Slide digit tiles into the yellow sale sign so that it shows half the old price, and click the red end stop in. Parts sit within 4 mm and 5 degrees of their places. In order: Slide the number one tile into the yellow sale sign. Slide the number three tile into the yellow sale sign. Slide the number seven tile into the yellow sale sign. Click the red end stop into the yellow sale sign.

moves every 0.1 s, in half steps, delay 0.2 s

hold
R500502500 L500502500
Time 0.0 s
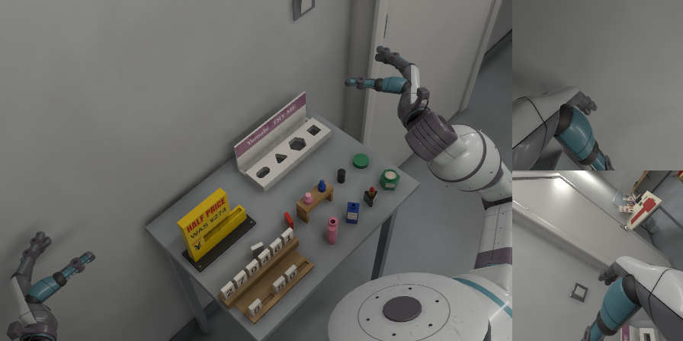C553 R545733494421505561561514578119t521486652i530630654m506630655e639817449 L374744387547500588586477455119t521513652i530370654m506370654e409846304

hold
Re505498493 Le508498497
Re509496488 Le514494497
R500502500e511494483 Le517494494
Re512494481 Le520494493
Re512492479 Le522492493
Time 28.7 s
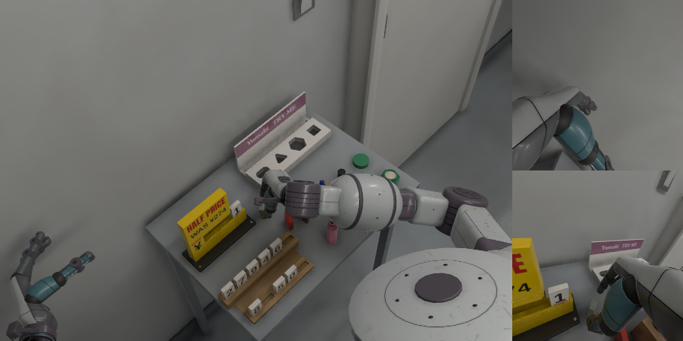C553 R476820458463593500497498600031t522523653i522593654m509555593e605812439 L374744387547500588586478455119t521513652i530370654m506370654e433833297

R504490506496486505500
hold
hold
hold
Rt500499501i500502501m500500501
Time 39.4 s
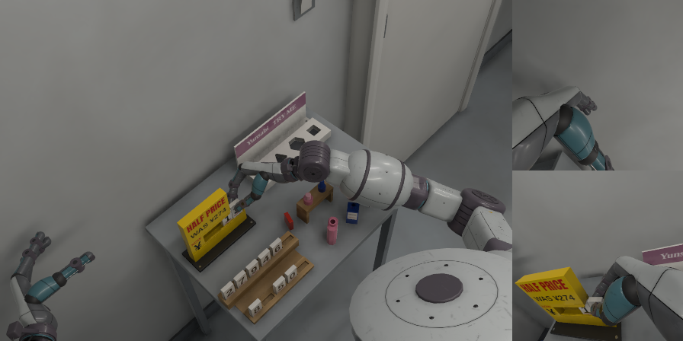C553 R457813454441562449436503577005t522545652i527571655m506571654e613814436 L375744387547501588586478455119t521513652i530370654m506370654e433833297

R501514498
hold
hold
R498502499
R500496500
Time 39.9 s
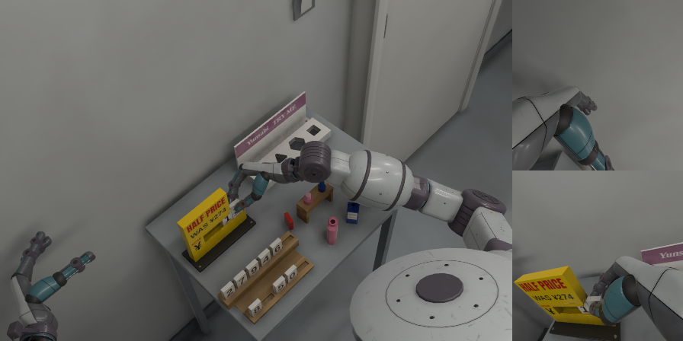C553 R458813454441562449436503577006t524545653i533571655m506571654e614814436 L375744387547501588586478455119t521513652i530370654m506370654e433833297

R500490500
R502484501
R502488501
hold
Rt501529489i496478491
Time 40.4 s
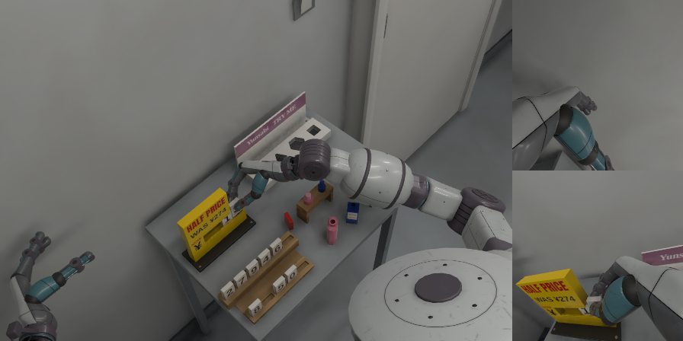C553 R458811454441563449436503577006t524545653i533570655m506572654e613813437 L374744387547501588586478455119t521513652i530370654m506370654e433833297

hold
hold
hold
hold
hold
hold
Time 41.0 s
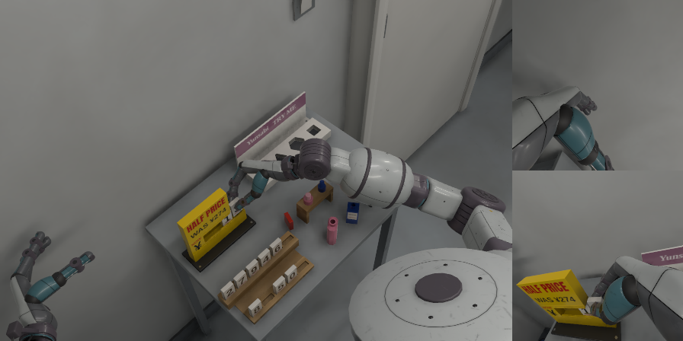C553 R458811454441563448436503577006t522545653i529571655m506572654e613813437 L374744387547501588586478455119t521513652i530370654m506370654e433833297

Re505488508
Re514472520
Re518458526
Re517462522
hold
hold
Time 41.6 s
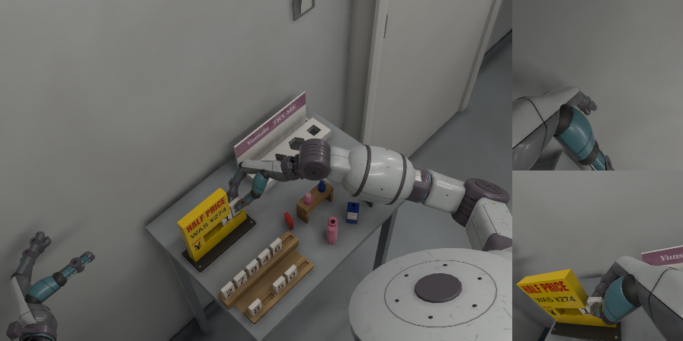C553 R458811454441563449436503577006t522545653i529571655m506572654e616807441 L375744387547501588586478455119t521513652i530370654m506370654e432833297

hold
R500500500501500503500
R499502497502500507500
R499504497502498507500
R499506497502498507500i500477490
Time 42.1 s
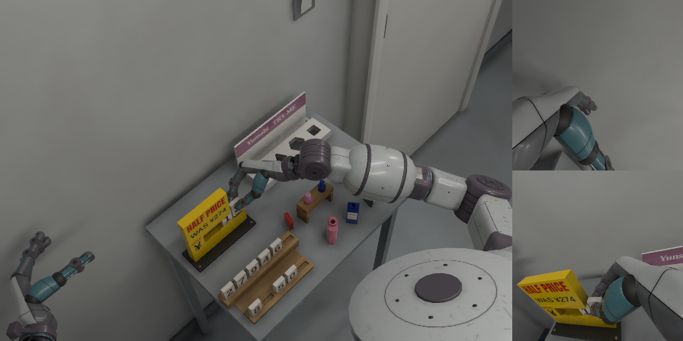C553 R458811454440562449436501577006t522545653i529571655m506572654e617807441 L374744387547501588586478455119t521513652i530370654m506370654e433833297

R500508500502498505500
R500510500
R499508502
R499508502
R499506502
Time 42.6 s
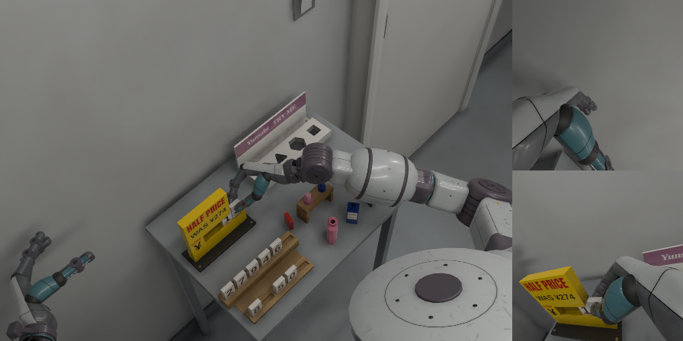C553 R457813454439560449435498576006t521545653i528571655m506571654e618808440 L374744387547501588586478455119t521513652i530370654m506370654e433833297

R500508500
hold
hold
hold
Rt501515495i501488495m500495498
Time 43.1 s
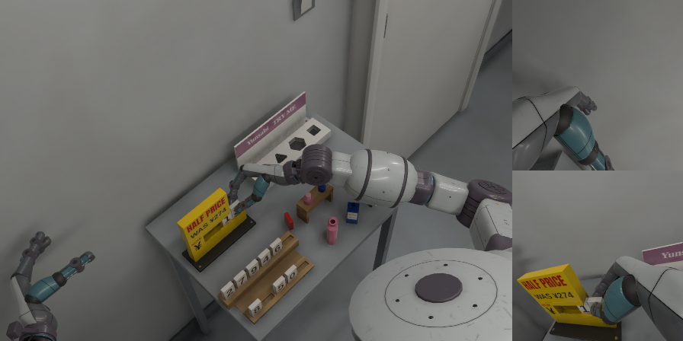C553 R457814454439560449435498576006t521545653i528571655m506571654e618809439 L374744387547501588586478455119t521513652i530370654m506370654e433833297

Rt499500500i500499500m500499500
Rt500499500i500501500m500501500
hold
Rt500500499i500501500m500501500
Rm500501500
Rt500496500i499505500m500505500
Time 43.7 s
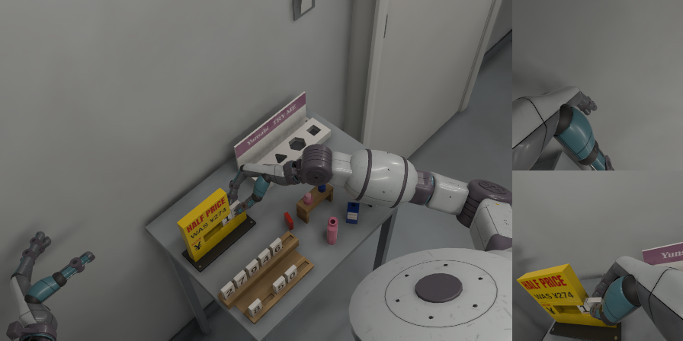C553 R457814454439560449435498576010t521542653i528572655m506573654e618809439 L374744387547501588586478455119t521513652i530370654m506370654e433833297

Rt500492500i500511499m500509500
Rt500491500i501510499m500509500
Rt500495500i502505499m500505500
Rm500501500
hold
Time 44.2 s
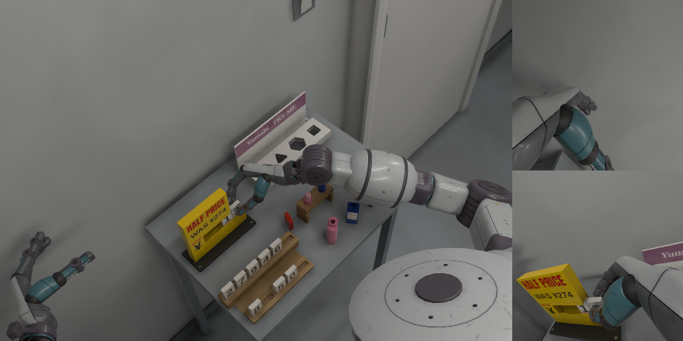C553 R457814454439560449435498576028t521534653i529583654m506582654e618809439 L374744387547501588586478455119t521513652i530370654m506370654e433833297

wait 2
R510492508i500502500m500501500
R521480517t500504499i500499500m500499500
R540464518t500501500i500500501
R552458505t500501500i500501500m500500501
R552462466501498498500t501506499i500497499m500499500e551472502
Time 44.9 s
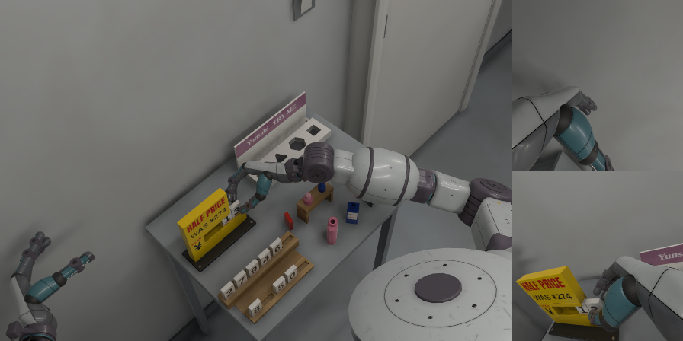C553 R460812456439560449435498576027t521535653i530583654m506582654e622806440 L374744387547500588586478455119t521513652i530370654m506370654e433833297

R540478423502496494500t500500501i500498500e545482496
R527490397502496494500t500501500i500498500e532498489
R515496390501496496500t500497501i500500501e516510487
R504506390501496496500t500498500
R494512393501496496500
